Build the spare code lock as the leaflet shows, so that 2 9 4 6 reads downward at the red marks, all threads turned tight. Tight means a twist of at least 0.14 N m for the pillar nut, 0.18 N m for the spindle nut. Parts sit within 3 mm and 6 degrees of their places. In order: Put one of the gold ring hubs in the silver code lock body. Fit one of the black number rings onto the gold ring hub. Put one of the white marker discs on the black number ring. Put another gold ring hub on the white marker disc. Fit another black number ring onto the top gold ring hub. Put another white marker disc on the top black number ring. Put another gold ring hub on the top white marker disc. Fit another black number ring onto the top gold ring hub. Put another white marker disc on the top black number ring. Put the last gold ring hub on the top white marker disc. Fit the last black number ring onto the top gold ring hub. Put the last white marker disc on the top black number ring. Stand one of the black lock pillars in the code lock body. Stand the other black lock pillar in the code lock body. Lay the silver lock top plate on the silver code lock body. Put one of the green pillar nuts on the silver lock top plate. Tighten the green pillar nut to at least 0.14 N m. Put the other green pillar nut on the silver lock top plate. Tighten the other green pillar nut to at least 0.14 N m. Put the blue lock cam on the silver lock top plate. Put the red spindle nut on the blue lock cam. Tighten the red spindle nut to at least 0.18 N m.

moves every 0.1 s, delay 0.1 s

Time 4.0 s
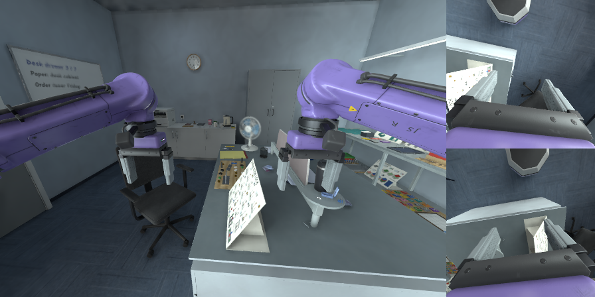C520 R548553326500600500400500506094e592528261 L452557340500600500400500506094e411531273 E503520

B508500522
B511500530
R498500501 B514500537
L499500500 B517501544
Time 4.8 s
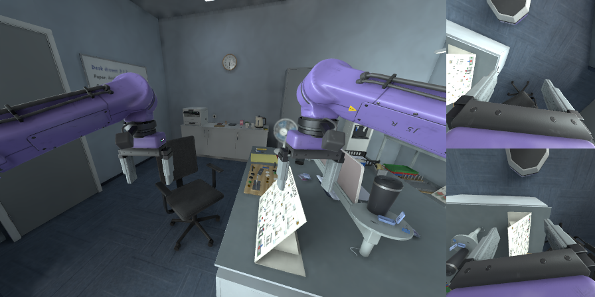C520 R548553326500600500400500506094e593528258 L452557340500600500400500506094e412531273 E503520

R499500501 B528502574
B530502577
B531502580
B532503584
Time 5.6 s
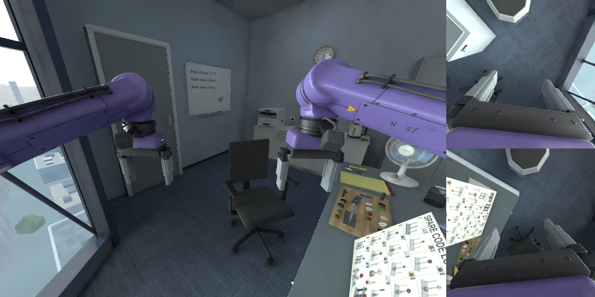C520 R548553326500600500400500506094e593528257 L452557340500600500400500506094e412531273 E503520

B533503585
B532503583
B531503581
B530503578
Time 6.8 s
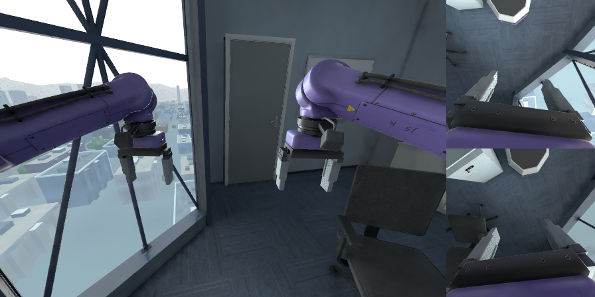C520 R548553326500600500400500506094e592528261 L452557340500600500400500506094e411530272 E503520

R502500499 B509501525
L501499499 B507501519
R501500499 B504501511
L502500500 B502501503
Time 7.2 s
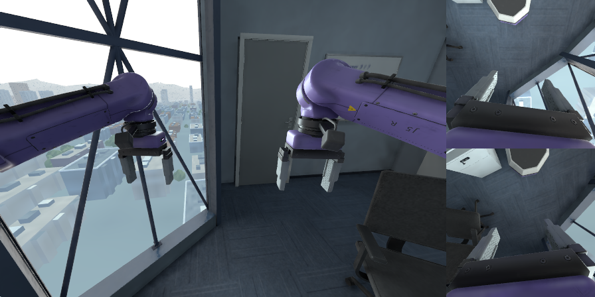C520 R548553326500600500400500506094e592528261 L452557340500600500400500506094e411530272 E503520

B504501495
B510501486
B517501476
R501501503 B524500465
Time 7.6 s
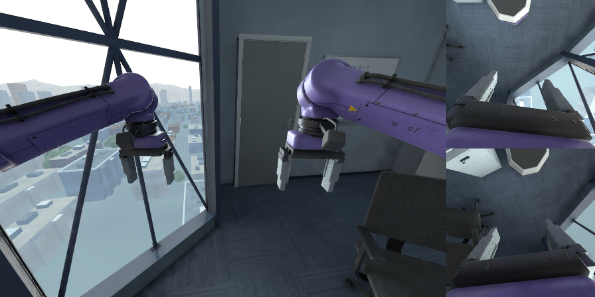C520 R548553326500600500400500506094e592528262 L452557340500600501400500506094e411531272 E503520

L501501504 B529500456
B534499447
B539498439
R502500499 L502500500 B544497431
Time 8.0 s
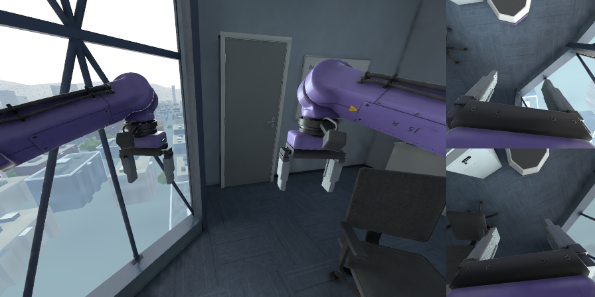C520 R548553326500600500400500506094e591528261 L453557340500600500400500506094e410530269 E503520

B549497427
B553496423
B556495419
B559494415
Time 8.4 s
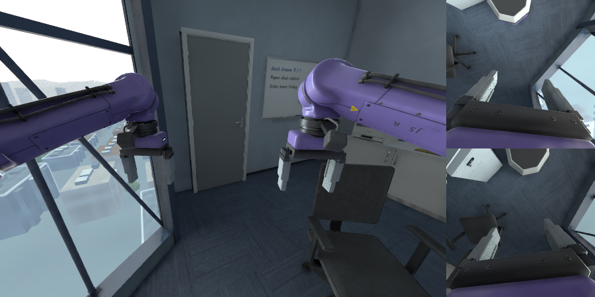C520 R549553326500600500400500506094e591528261 L453557340500600500400500506094e410530267 E503520

B562494414
B564494413
L502500501 B565493412
B565493411
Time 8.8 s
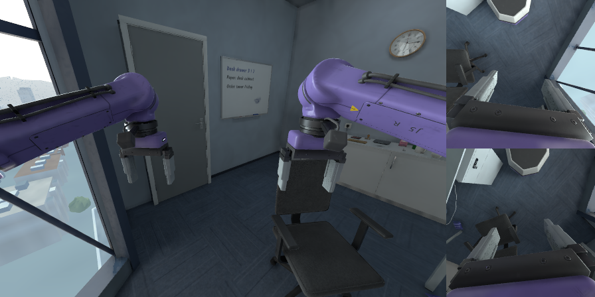C520 R549553326500600500400500506094e591528260 L453557340500600500400500506094e410530266 E503520

B565493413
R503500499 B565493416
L501499498 B565493417
B563494420
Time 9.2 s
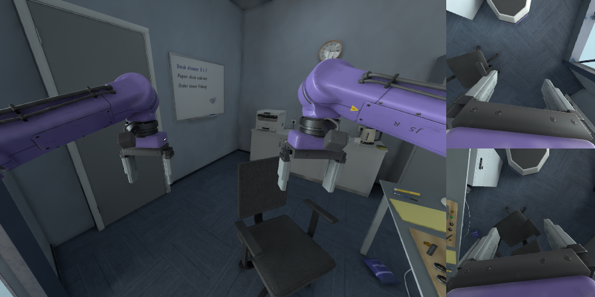C520 R549553326500600500400500506094e593528261 L453557340500600500400500506094e412530273 E503520

B561494423
B558495426
R500499498 B555495430
B551495435
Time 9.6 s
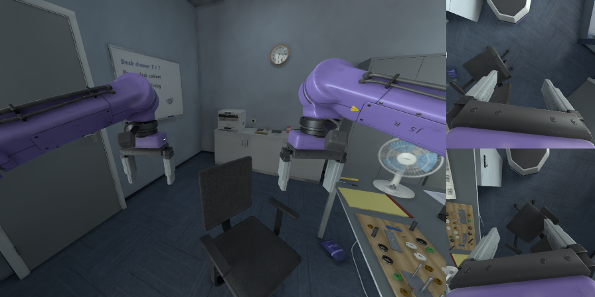C520 R549553326500600500400500506094e591528260 L453557340500600500400500506094e410530267 E503520

B546496440
B542496448
L499499498 B537497455
B532497462
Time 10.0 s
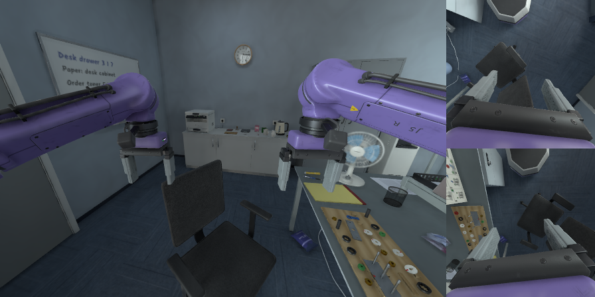C520 R549553326500600500400500506094e591528260 L453557340500600500400500506094e410530268 E503520

B527498471
R499499499 L499499498 B521498479
B515499487
R497499499 L497499497 B509499492
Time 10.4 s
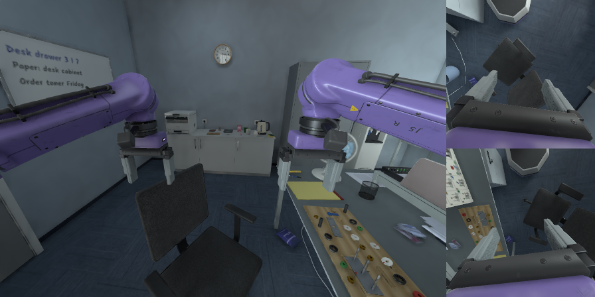C520 R548553326500600500400500506094e591528260 L452557340500600500400500506094e410530271 E503520

L498499497
hold
hold
hold
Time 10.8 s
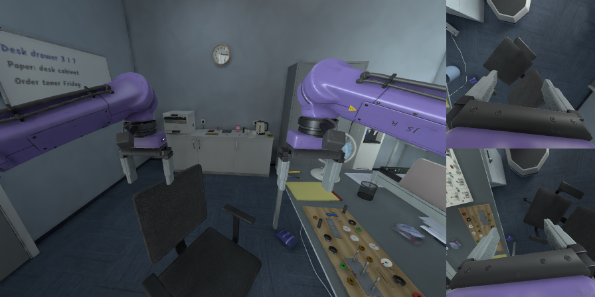C520 R548553326500600500400500506094e592528261 L452557340500600500400500506094e411530273 E503520

hold
hold
hold
hold
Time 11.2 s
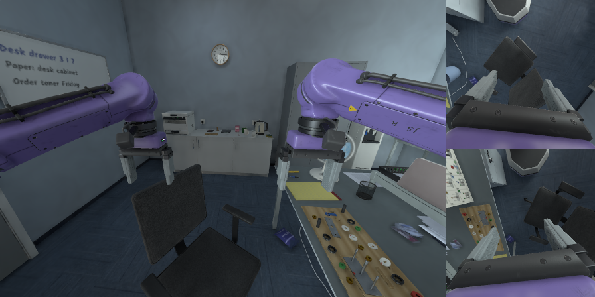C520 R548553326500600500400500506094e592528261 L452557340500600500400500506094e411530272 E503520

hold
hold
B500500500
E490503
E466512
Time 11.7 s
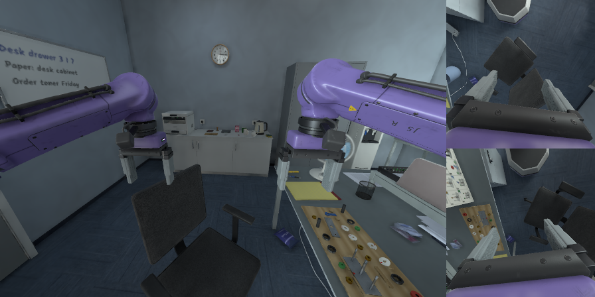C520 R548553326500600500400500506094e592528261 L452557340500600500400500506094e411530272 E503520

E432524
E399536
E377545
E370547
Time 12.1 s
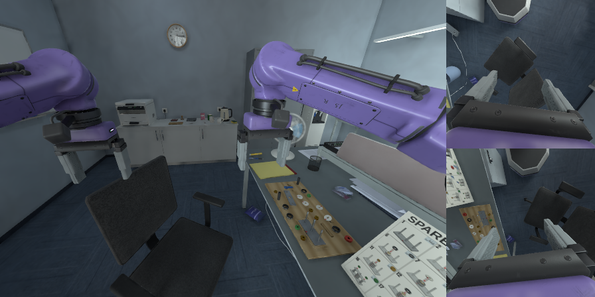C526 R518551336500600500402500478094e578526285 L423555322500600500402500478094e402528246 E487526

E380543
E407533
E443520
hold
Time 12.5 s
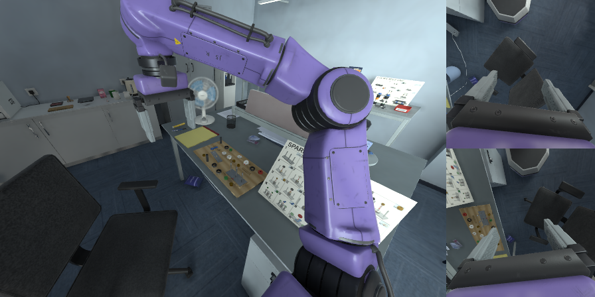C536 R463547332500600500425500434094e540522317 L386551274500600500425500434094e405524197 E458536

hold
hold
hold
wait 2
B502500498
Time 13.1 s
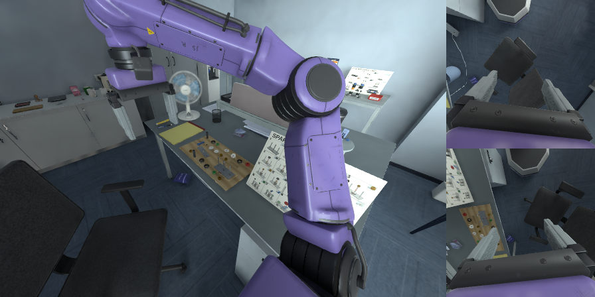C537 R460546331500600500428500431094e537521318 L385550270500600500428500431094e406524193 E456537

B511500488
B526499473
B539499464
L497503508 B541499465
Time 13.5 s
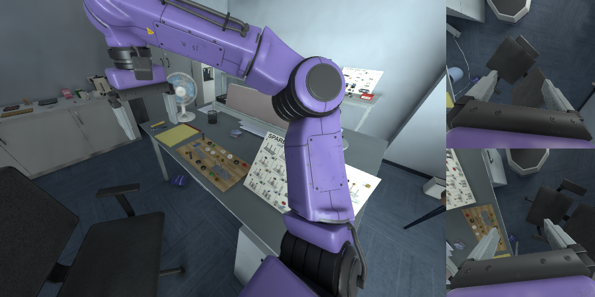C537 R459546331500600501428500431094e536522321 L384550270500600501428500431094e403524198 E456537

B532500473
B516500486
L505495491 B507500491
B510500479
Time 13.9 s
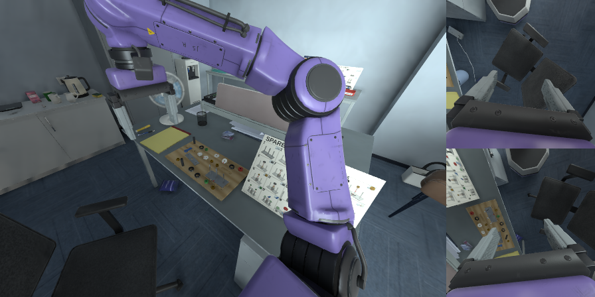C537 R460547330501600499428500431094e539521315 L385551269501600499428500431094e408523191 E456537

L504497496 B518500461
R498504508 B527499448
R496506512 B533499438
L498502506 B537498431
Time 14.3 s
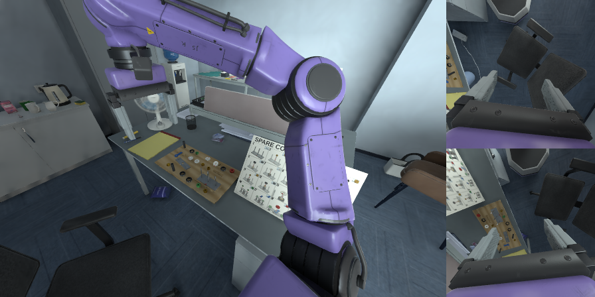C537 R459546331500600501428500431094e536522320 L385550270500600501428500431094e405524195 E456537

R503498498 B538498428
B538498427
B537498430
B533498436
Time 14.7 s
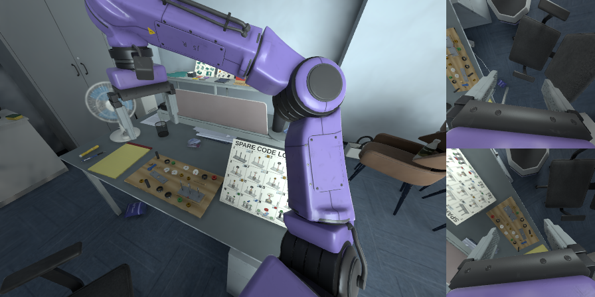C537 R460546331500600500428500431094e537521319 L385550270500600500428500431094e406524194 E456537

B528499447
B521499461
L503498495 B513500475
R501498496 B504500488
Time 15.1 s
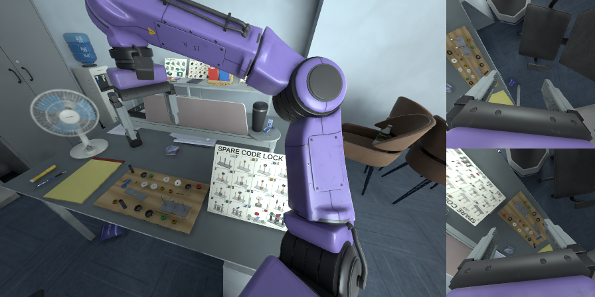C537 R460547331500600500428500431094e538521317 L385550270500600500428500431094e406523193 E456537

R499499496 L500499496 B500500491
B499500485
B500500475
R501501503 B500500467
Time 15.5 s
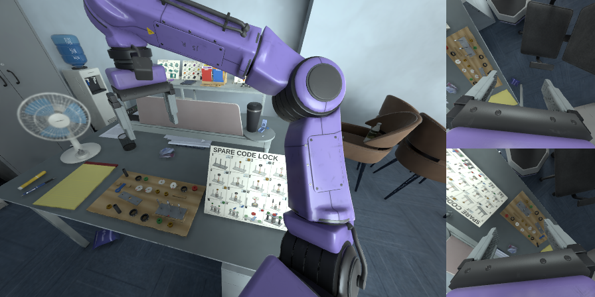C537 R460546331500600500428500431094e537521319 L385550270500600500428500431094e406524194 E456537

R502501503 B500500459
L501500501 B500500452
B500500445
B500500438
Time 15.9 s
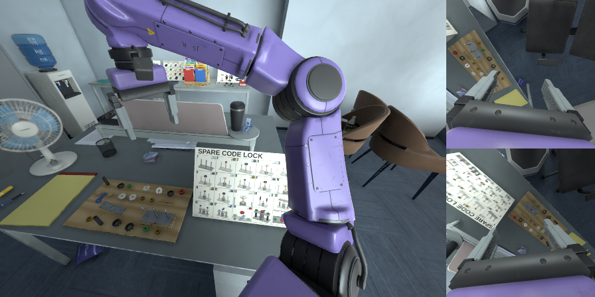C537 R460546331500600500428500431094e539521318 L385550270500600500428500431094e405523196 E456537

R501500501 L501500501 B500500432
B500500427
B499500423
B499500419
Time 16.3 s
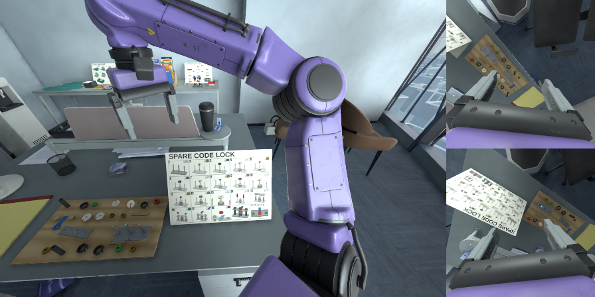C537 R460546331500600500428500431094e538521318 L385550270500600500428500431094e406523194 E456537

R501499499 B500500416
L501499500 B500500415
L500500501 B500500414
B500500413
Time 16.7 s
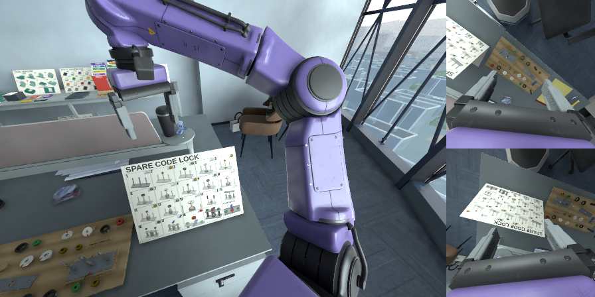C537 R460546331500600500428500431094e537521318 L385550270500600500428500431094e406523194 E456537

B500500414
B500500416
B500500419
B500500423
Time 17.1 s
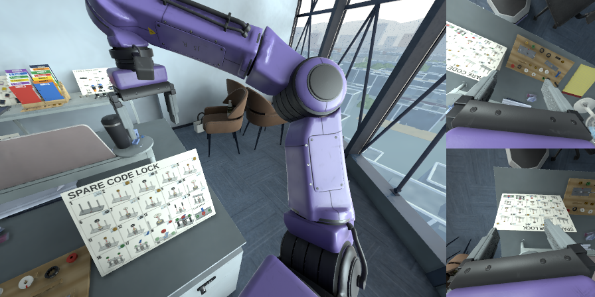C537 R460546331500600500428500431094e537521318 L385550270500600500428500431094e406523194 E456537

B499500427
B499500432
B500500438
B500500446
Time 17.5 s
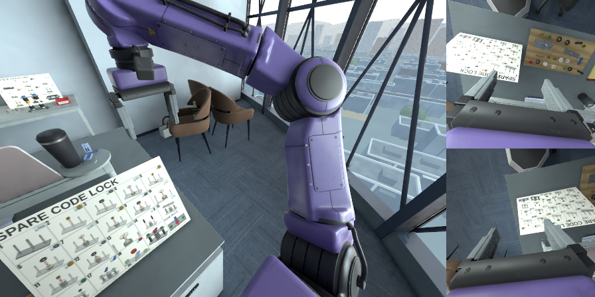C537 R460546331500600500428500431094e539521318 L385550270500600500428500431094e405523196 E456537

L499500499 B500500453
R499500499 B500500461
B500500469
B500500477
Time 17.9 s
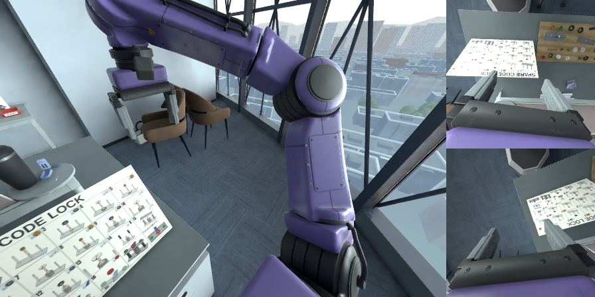C537 R460546331500600500428500431094e537521318 L385550270500600500428500431094e406523194 E456537

R499500499 L499500499 B500500486
R498500499 L499500498
hold
hold
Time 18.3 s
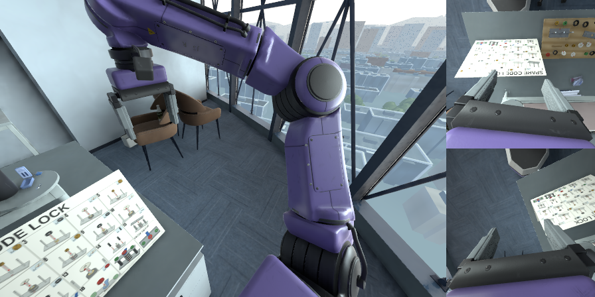C537 R460546331500600500428500431094e537521318 L385550270500600500428500431094e406523193 E456537

hold
hold
hold
E507501
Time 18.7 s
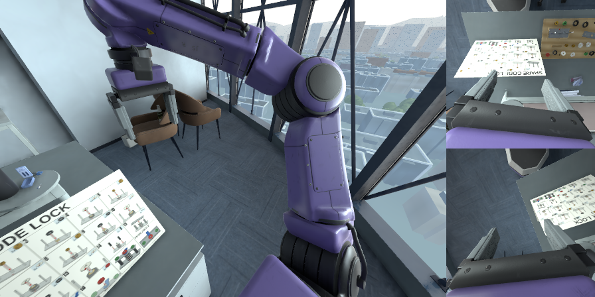C537 R460546331500600500428500431094e537521318 L385550269500600500428500431094e406523193 E456537

E525502
E552503
E583504
E613505
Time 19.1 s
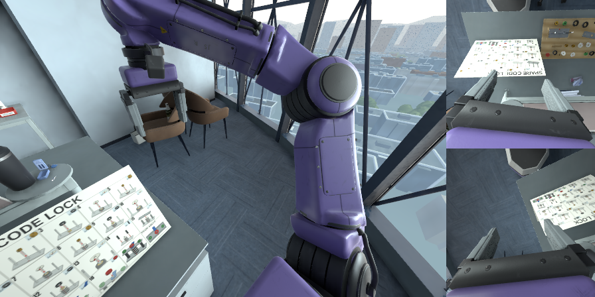C537 R468546334500600500422500437094e544521315 L388550279500600500422500437094e404523201 E461537

E638506
E656507
E667508
E671509
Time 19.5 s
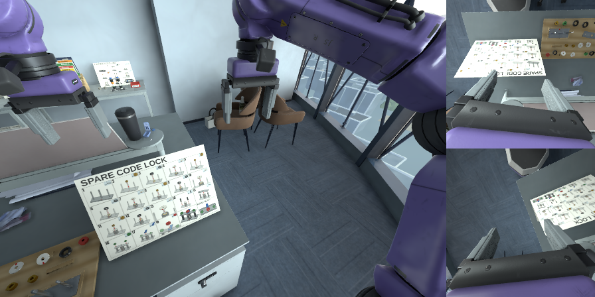C539 R525546336500600500401500484094e582521282 L429550328500600500401500484094e403523253 E491539

E667508
E656508
E636506
E611505
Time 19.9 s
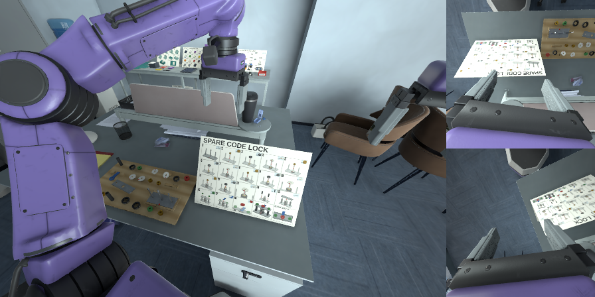C541 R589545295500600500415500552094e597520216 L511549351500600500415500552094e443522311 E531541

E581504
E548503
hold
hold
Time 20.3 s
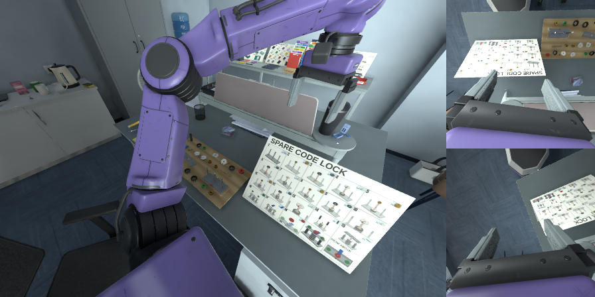C542 R608545255500600500442500582094e585519180 L559548338500600500442500581094e480522327 E554542

hold
hold
hold
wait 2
Le499492490
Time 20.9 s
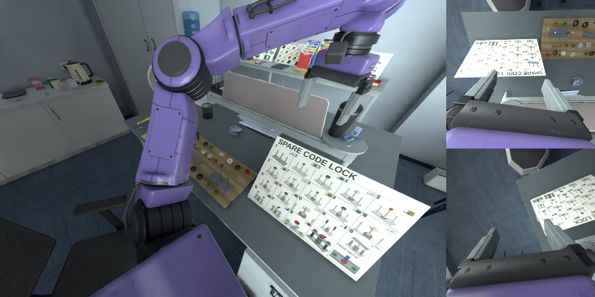C542 R609544252500600500444500583094e583519177 L562548336500600500444500583094e483522328 E556542

Le498484479
Le498479470
Le500479467
Le503480464
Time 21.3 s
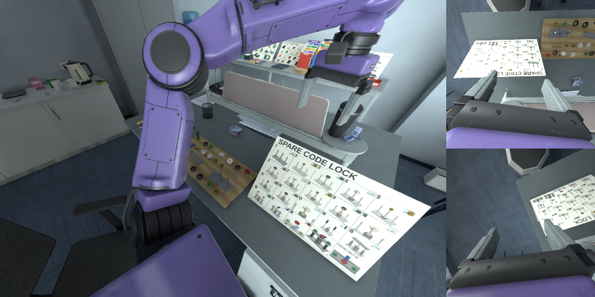C542 R609544252500600500444500583094e583519177 L562548336500600500444500583094e482517322 E556542

Le506482462
Le509485461
Le512488461
Le515491460
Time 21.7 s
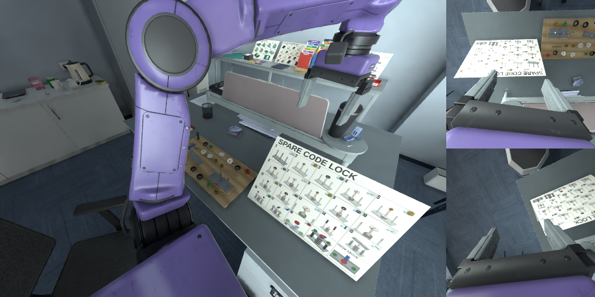C542 R609544252500600500444500583094e583519177 L562548336500600500444500583094e484510308 E556542

Le518494460
Le521498461
L493500506500503500460e514499471
L477500519500509500460e500498485
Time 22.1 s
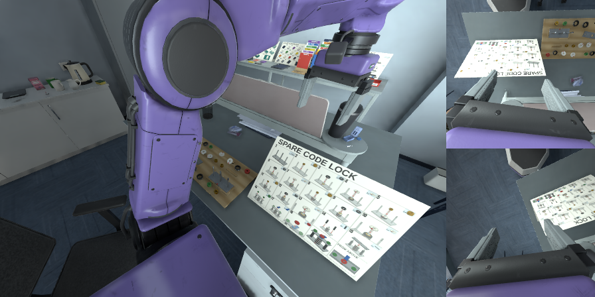C542 R609544252500600500444500583094e583519177 L562548336500600500445500583093e490508294 E556542

L462500532500515500460e499498486
L452500540500518500479e501499487
L450499542500520500500e503500491
L450500542501520501500e497499502
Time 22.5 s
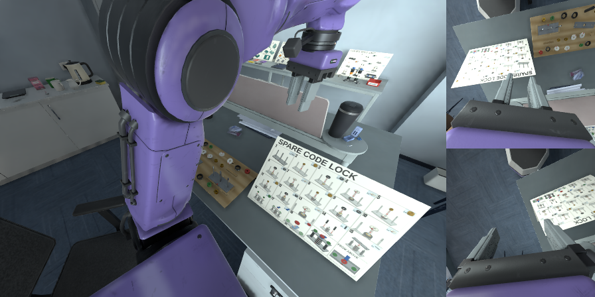C542 R609544252500600500444500583094e584519177 L548548347501600499461501592033e491507288 E556542

L450500542501521501500e492499511
L450501543500521501500e490499516
L449501543500521501500e495501517
L449503543500520501500e502503517
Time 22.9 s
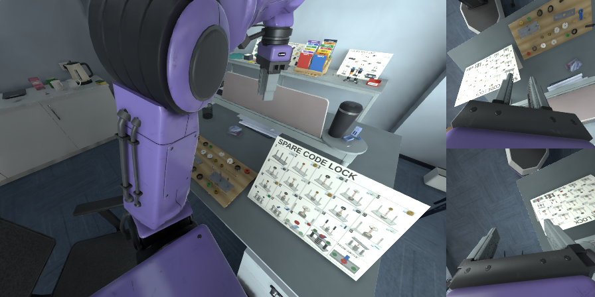C542 R609545252500600500444500583094e583520177 L530548363501600499486501599033e489507290 E556542

L450505542501520501500e506505518
L451507542501520501500e508506521
L451511542501521501500e509508524
L452517541500521501500e503508528
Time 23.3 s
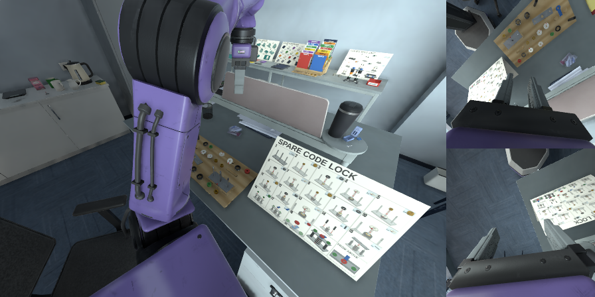C542 R609545252500600500444500583094e583520177 L512550378500600500512500599033e490509297 E556542

L454524539500521500500e494508529
L459534535500520500500
L466544529501519501500
L478554519501517501500
